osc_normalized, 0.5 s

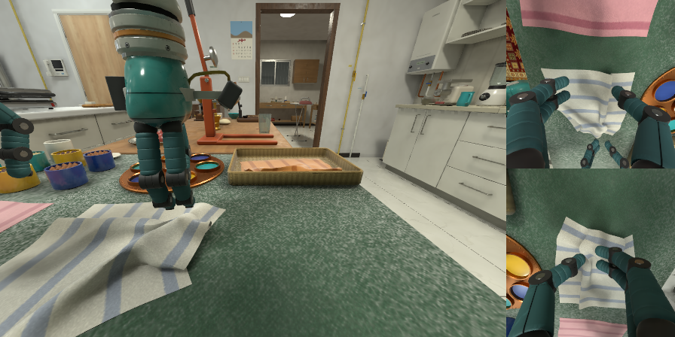R 387 95 68, 1 0 -100, -98 -18 -1, 14, tips 0 -16 145, 12 14 147, -12 15 146. L 345 289 104, 0 -1 -100, 100 0 0, 60, tips 0 39 146, 12 -38 147, -12 -38 147. Base. Head 0 22. Camera 190 0 179, 93 0 -38, 0 -100 0

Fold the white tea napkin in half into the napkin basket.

[-0.452, 0.087, -0.062, -0.004, -0.001, 0.341, 0.78, 0.000, 0.000, 0.000, 0.000, 0.000, 0.000, 0.000, 0.000, 0.000, 0.000, 0.000, 0.000, 0.000, 0.000, 0.000, 0.04, 0.000, 0.000, 0.000, 0.000, 0.000, 0.000, 0.000, 0.000, 0.000, 0.000, 0.000, 0.000, 0.000, 0.000]
